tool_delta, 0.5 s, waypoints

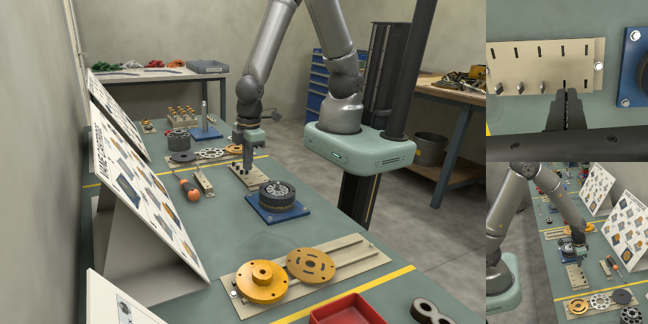R 22 389 817, 0 100 0, 46 0 -89, 2. Base. Camera 447, 1 42 91, 100 -2 0

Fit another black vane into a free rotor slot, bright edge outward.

R505563445500500414498 B500500500
